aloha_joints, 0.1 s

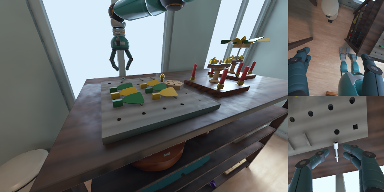R joints 108 41 -71 30 89 -92 -53, 689 -266 88, -1 1 -100, 42 91 0, 35, tips 0 -26 146, 12 25 147, -12 26 147. L joints 114 74 -53 98 -72 115 -33, 473 244 299, 0 0 -100, 0 -100 0, 126, tips 0 75 145, 12 -74 147, -12 -74 147. Torso joints 409. Base. Head -35 25. Camera 175 -53 170, 74 -52 -42, -57 -82 0
[1.986, 1.286, -0.922, 1.713, -1.249, 2.007, -0.577, 1.00, 0.000, 0.075, 0.145, 0.012, -0.074, 0.147, -0.012, -0.074, 0.147, 1.878, 0.714, -1.234, 0.529, 1.551, -1.604, -0.920, 0.27, 0.000, -0.026, 0.146, 0.012, 0.025, 0.147, -0.012, 0.026, 0.147, 0.409, 0.000, 0.000, 0.000, -0.611, 0.437]

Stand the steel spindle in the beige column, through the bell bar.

[1.985, 1.287, -0.922, 1.713, -1.248, 2.006, -0.577, 1.00, 0.000, 0.075, 0.145, 0.012, -0.074, 0.147, -0.012, -0.074, 0.147, 1.872, 0.708, -1.235, 0.527, 1.545, -1.594, -0.924, 0.28, 0.000, -0.026, 0.146, 0.012, 0.026, 0.146, -0.012, 0.026, 0.146, 0.409, 0.000, 0.000, 0.000, -0.609, 0.437]
